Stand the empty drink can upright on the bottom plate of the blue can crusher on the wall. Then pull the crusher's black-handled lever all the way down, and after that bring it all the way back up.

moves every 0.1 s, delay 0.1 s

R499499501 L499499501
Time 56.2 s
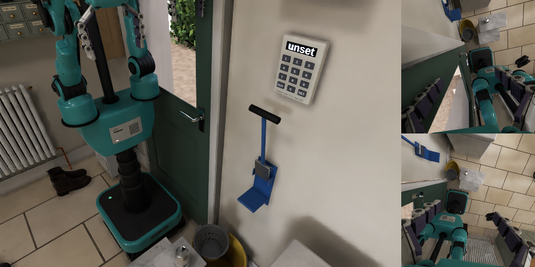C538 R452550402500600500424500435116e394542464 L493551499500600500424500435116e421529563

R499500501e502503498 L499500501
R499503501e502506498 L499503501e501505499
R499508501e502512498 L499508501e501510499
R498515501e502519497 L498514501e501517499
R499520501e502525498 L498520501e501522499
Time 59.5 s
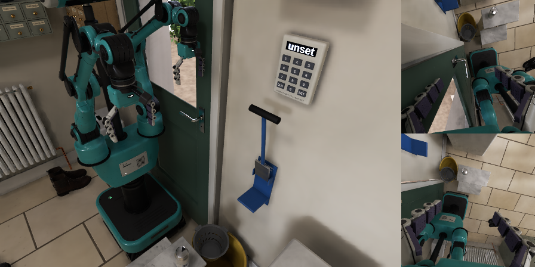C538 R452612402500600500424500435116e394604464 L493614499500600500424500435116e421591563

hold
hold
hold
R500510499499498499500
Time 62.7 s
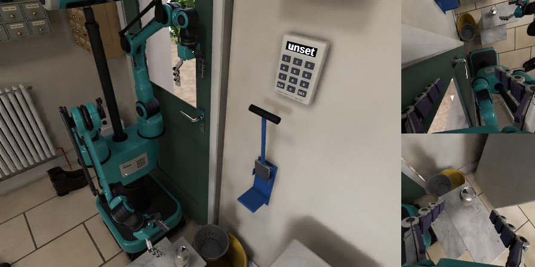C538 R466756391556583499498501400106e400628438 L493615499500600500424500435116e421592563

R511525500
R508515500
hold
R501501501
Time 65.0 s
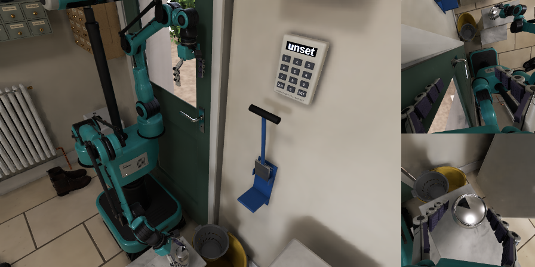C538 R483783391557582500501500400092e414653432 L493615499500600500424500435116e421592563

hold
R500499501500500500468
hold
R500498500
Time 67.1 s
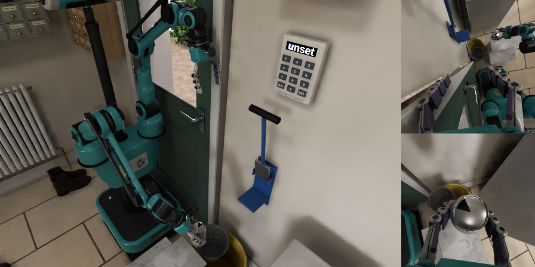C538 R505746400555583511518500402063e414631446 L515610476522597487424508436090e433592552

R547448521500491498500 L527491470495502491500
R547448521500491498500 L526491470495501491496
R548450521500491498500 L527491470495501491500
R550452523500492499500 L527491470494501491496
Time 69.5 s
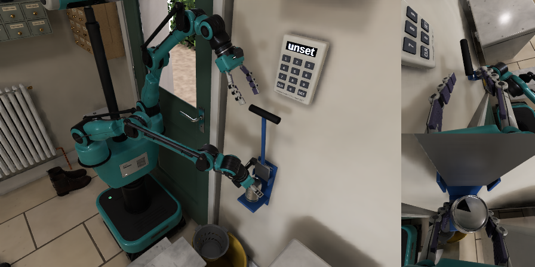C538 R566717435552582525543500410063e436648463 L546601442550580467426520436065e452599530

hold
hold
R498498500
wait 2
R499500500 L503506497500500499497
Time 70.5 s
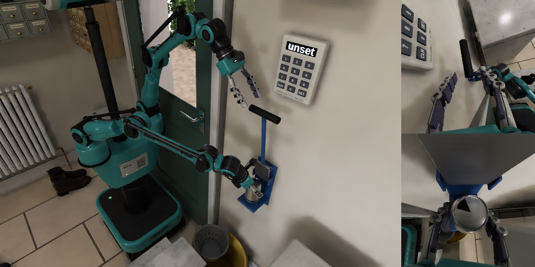C538 R565718435552582525543500410063e436648463 L548605441551580467426521436059e452599531

R499503500 L515524490500500500497
R499502500 L511519492
L508513494
R498500501 L504507497
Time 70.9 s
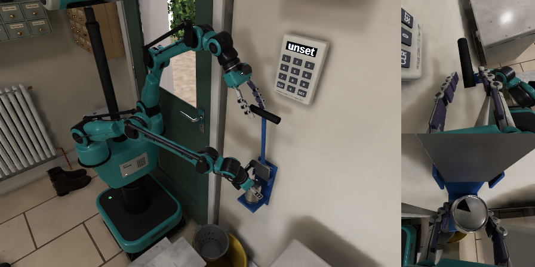C538 R566720434552582525543500410063e437649463 L554615437551580467426521436052e454599530

hold
L499500500
R499500500500500500529 L498499500501500500466
hold
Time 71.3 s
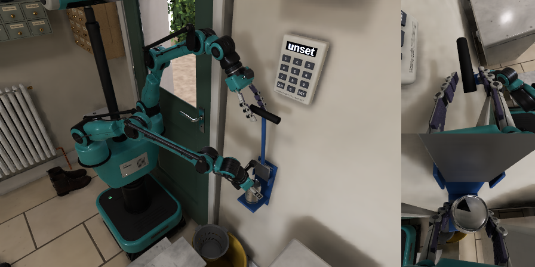C538 R565720435552582525543499410063e437648463 L555616436551580467426521436052e454600530

R499500500
hold
hold
hold
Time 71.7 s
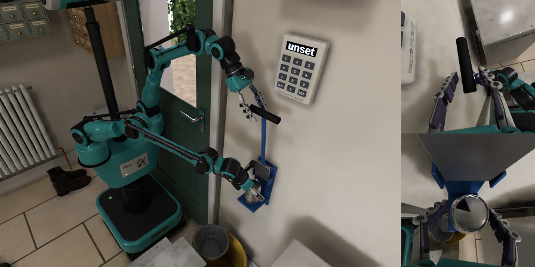C538 R566720434552582525543500410092e437649463 L555616436550580468426521436049e454600529

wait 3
L499498500500500500493
L499498500500500500504
hold
hold
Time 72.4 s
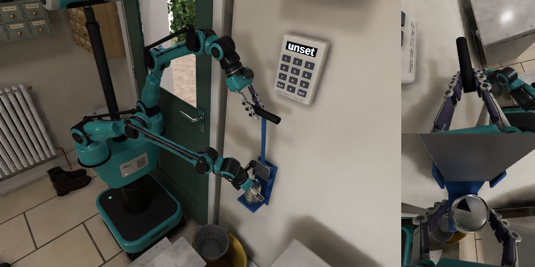C538 R565720435552582525543500410092e437649463 L555616436550580468426521436024e454600529

hold
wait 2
R492492496
R484485491
R473476483
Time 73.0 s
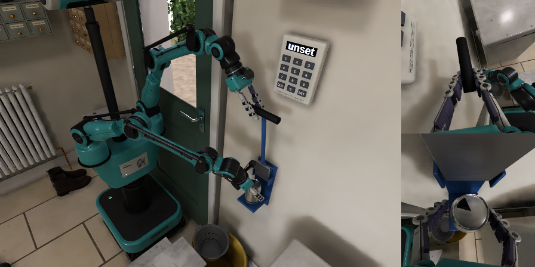C538 R565719434552582525543499410092e436648463 L555616436550580468426521436024e454600529

R464472476
R456472468
R450475462
R447479457
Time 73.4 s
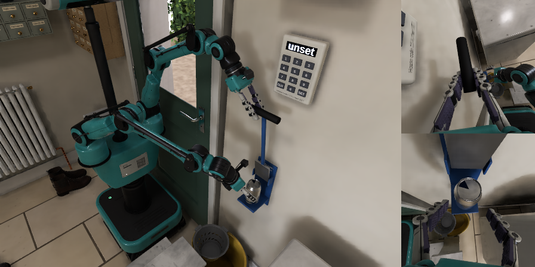C538 R553711426552582524543499410092e430637461 L555616436550580468426521436024e455600529

R446484455
R446488454
R446491453 L497498499
R446492453 L491500493501500498500
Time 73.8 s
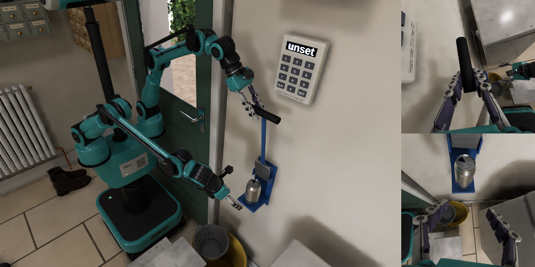C538 R535706411552582524543499410092e420628457 L555616436550580468426521436024e455600529

R446493452 L482503485502500497500
R445493452 L470509475504500495500
R445494452 L461514467505500494500
R446494452 L455520462506500492500
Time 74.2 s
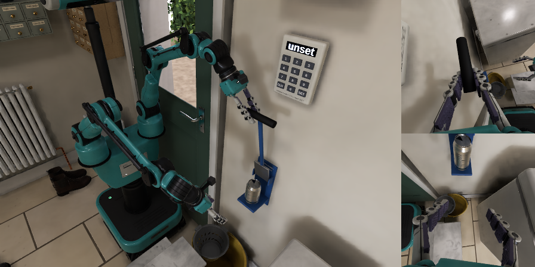C538 R517704395552582525543499410092e411624451 L549618431554579471427526437024e452599529

R446494453 L453524460507500492500
R447494453 L453529459507500492500
R446493453 L454533460508500492500
R447493452 L455537461507500491500
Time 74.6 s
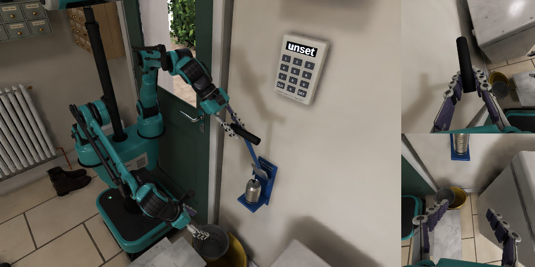C538 R497703378552582525543499410092e402623444 L533628417563575478431540440024e445599525

R447493452 L457541463508501491500
R448494454 L460544465507501492500
R450494457 L463547467507500492500
R455495461 L465551469507500492500
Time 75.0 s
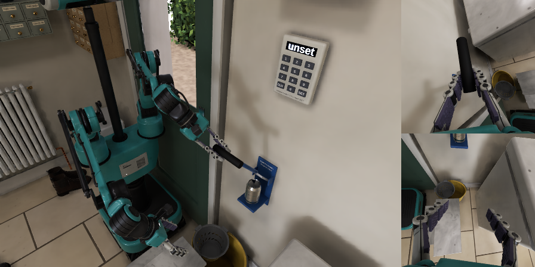C538 R482701364552582525544500410092e397625439 L521641406570570484435551444024e442601520

R462495466 L467554471508500492500
R470496473 L470556474508501492500
R477497480 L473558476507501492500
R486497489 L477561479507501492500
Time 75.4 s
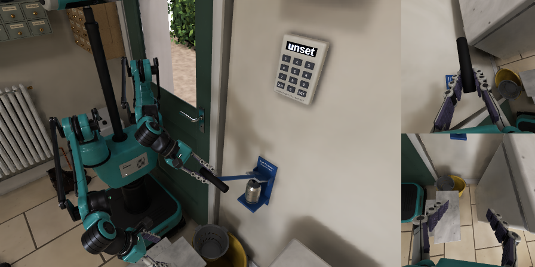C538 R469700352552582525544500410092e392629433 L510659397577563491442563449025e440606509

R493498495 L479563482507500492500
L483565485508500492500
L486565487507500492500
L489565490507500493500
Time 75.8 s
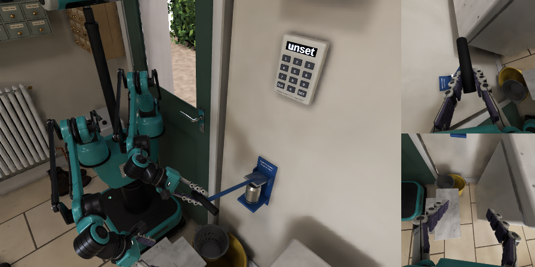C538 R467700350552582525543500410092e391630431 L503680391583556496449573455025e437614497

L492563493507500493500
L495558496507500494500
L498552498506500494500
L500545500505501495500
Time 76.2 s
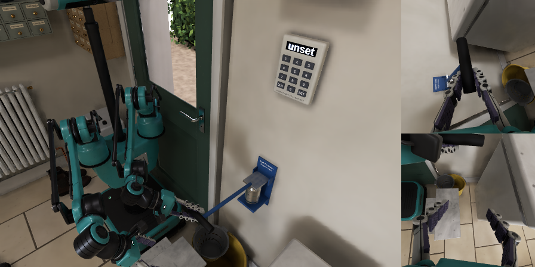C538 R467700350552582525543500410092e391630431 L500701389588548500456581461024e436627486

L501539501504501496500
L502536502503500496500
L503535503503500496500
L504538504504500497500
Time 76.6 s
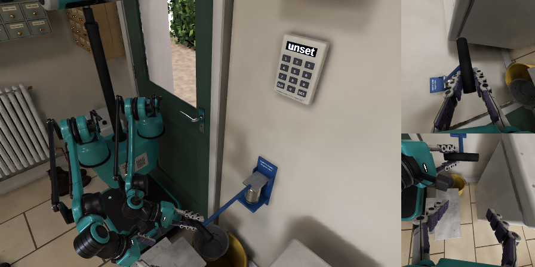C538 R466700350552582525543499410092e391630431 L500714389591541502462586466024e435638478

L505542505504500498500
L506546505504500499500
L506535505504500496500
L507531505503500496500
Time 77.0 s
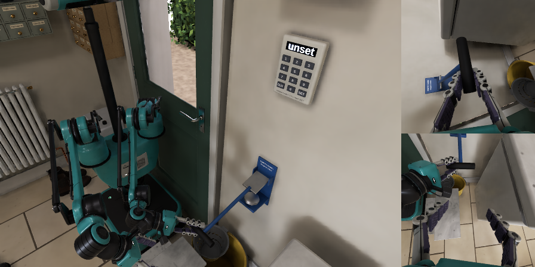C538 R467700350552582525543500410092e391630431 L502726390593537504466589470024e436646475

L507531506503500497500
L507526506503500498500
L506520505502500499500
L503512503502500499500
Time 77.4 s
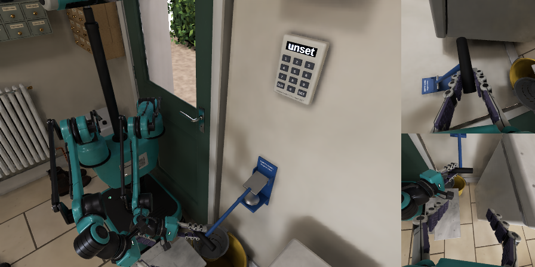C538 R467700350552582525543500410092e391630431 L504736392594533505470591473024e437655471

hold
hold
hold
hold
hold
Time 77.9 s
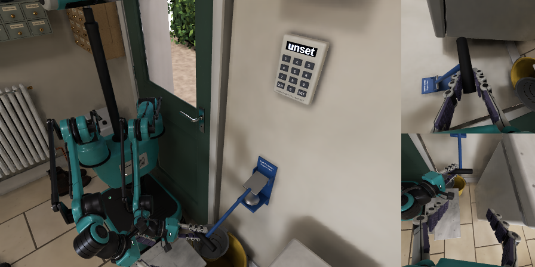C538 R467700350552582525543500410092e391630431 L504737392595531506471592474024e437658471

hold
R502499502
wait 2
R501498501 L501503501
R501498501
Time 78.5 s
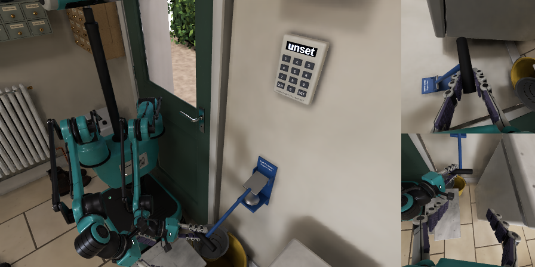C538 R467700350552582525543500410092e391630431 L504737392595531506471592474024e437658471

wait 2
L499496499499500502500
L496485497498500504500
L493469494496500506500
L490452491495501507500
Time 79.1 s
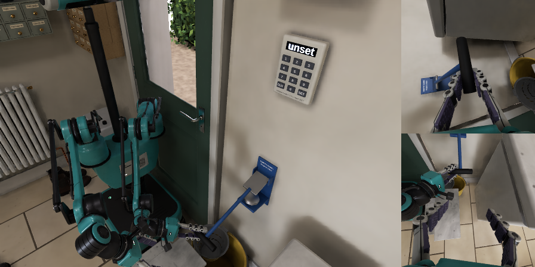C538 R467700350552582525543500410092e391630431 L504736392594534506469591473024e437656471

L490441491494501507500
L491434492493501508500
L494430495492500508500
L497427497492500508500
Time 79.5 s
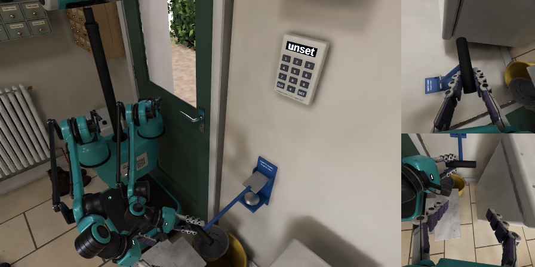C538 R467700350552582525543500410092e391630431 L501718389590543503460585466024e436642476

L500426500492500508500
L504426503492500508500
L507427507492500507500
L511428510492500507500
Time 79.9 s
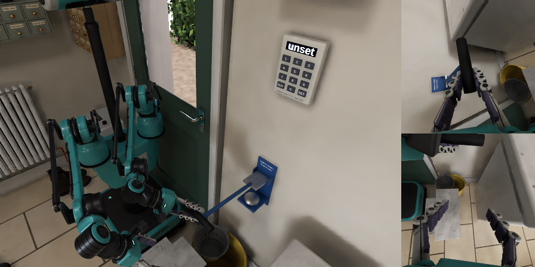C538 R467700350552582525543500410092e391630431 L500695389585553498451577459024e436625487

L514429513492500507500
L518430516492500507500
L521432519492500507500
L524433522492500508500
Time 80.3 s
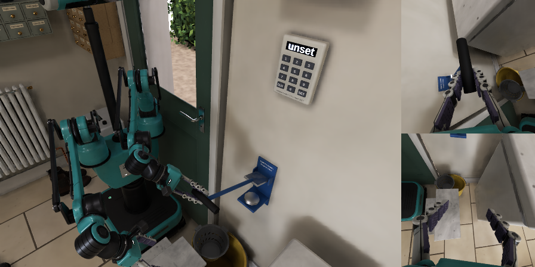C538 R467700350552582525543500410092e391630431 L504673392579560493444568452025e438613499

L527435524493500508500
L530437527493500508500
L533440530492500507500
L536443532492500507500
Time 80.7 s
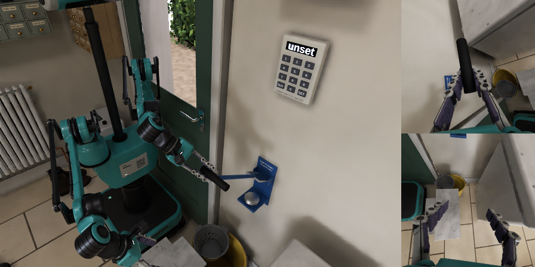C538 R467700350552582525543500410092e391630431 L512652399573568487437557447025e440605511

L538446535492499508500
L540449537492499508500
L542453539492499508500
L545456541492500508500
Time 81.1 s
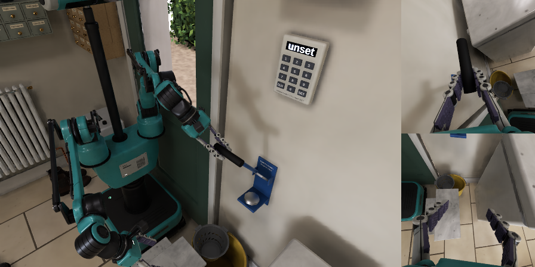C538 R467700350552582525543500410092e391630431 L524636409566573481432546442025e443600520

L547460542492500508500
L548464544493499508500
L547469543493499507500
L545474541494499507500
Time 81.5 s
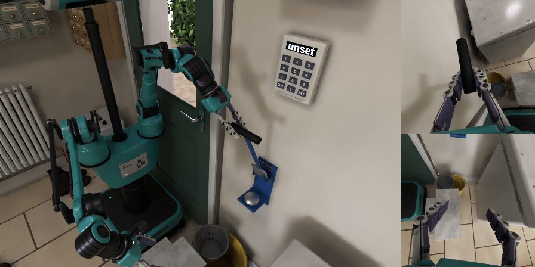C538 R467700350552582525543500410092e391630431 L539623422557578474428533439025e447599526

L540480537494499506500
L534485532495499505500
L527489526496499503500
L520492520498499502500
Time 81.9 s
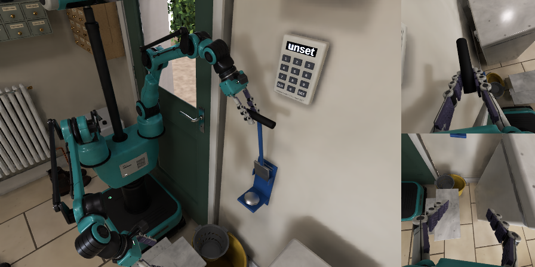C538 R467700350552582525543500410092e391630431 L552617433551580468426523437025e452599528

L512494513
L506496508
hold
hold
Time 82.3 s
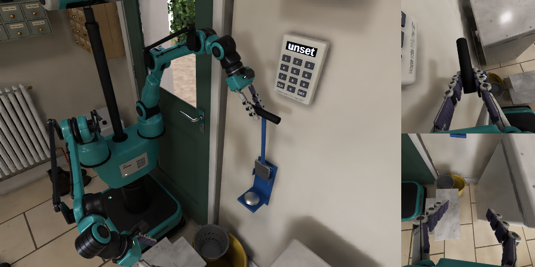C538 R467700350552582525543500410092e391630431 L555616436550580468426521436025e455600529

hold
L501497504500500500540
hold
L500496504
hold
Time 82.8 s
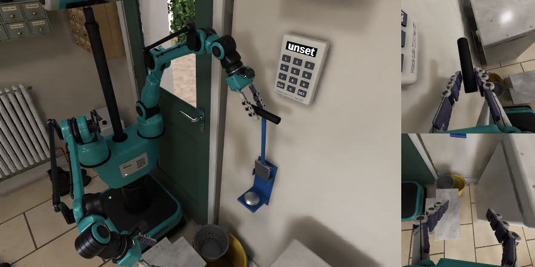C538 R467700350552582525543500410092e391630431 L556616437550580468426521436043e455600529

L498496502
L496494503
L492487506
L487480509
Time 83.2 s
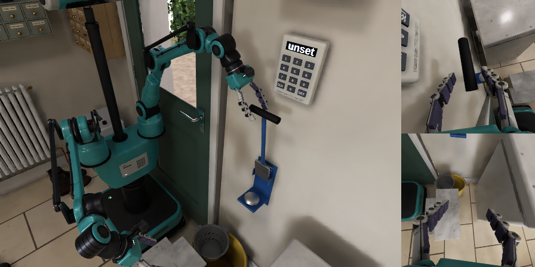C538 R467700350552582525543500410092e391630431 L555615437550580468426521436065e455600529

L481470513
L477463515
L476460517
L476462516
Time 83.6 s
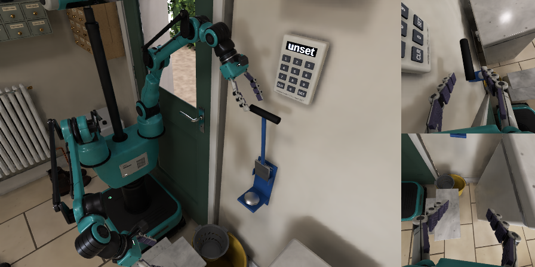C538 R467700350552582525543500410092e391630431 L548603442550580468426521436065e453599530

L480468514
L483474511
L490483507
L495491504
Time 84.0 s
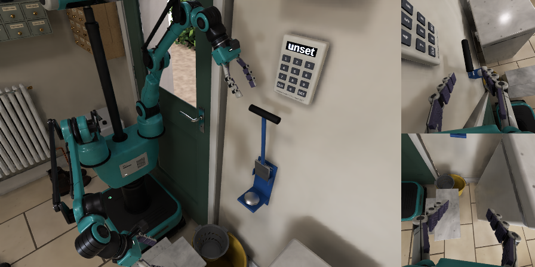C538 R467700350552582525543500410092e391630431 L543595445550580468426521436065e454600529

hold
L499498502
hold
hold
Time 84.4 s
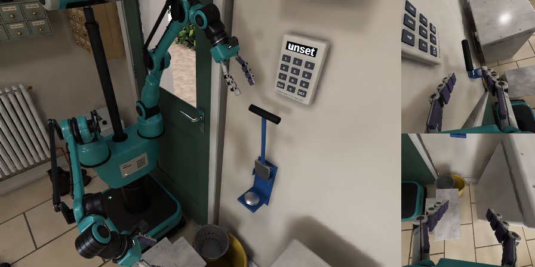C538 R467700350552582525543500410092e391630431 L542594445550580468426521436065e454600528

hold
hold
L501499502
L502499503
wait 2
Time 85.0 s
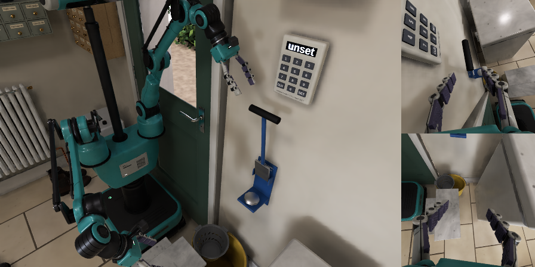C538 R467700350552582525543500410092e391630431 L542594446550580468426521436065e454600528

hold
hold
hold
hold
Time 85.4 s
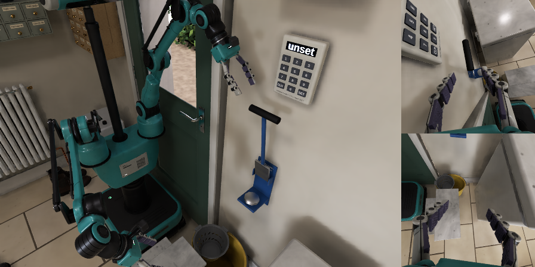C538 R467700350552582525543500410092e391630431 L543594446550580468426521436065e454600528

hold
hold
hold
hold
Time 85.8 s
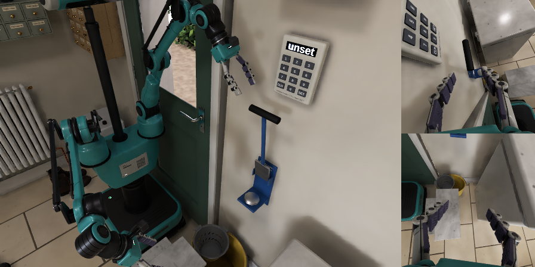C538 R467700350552582525543500410092e391630431 L543594446550580468426521436065e454600528

done
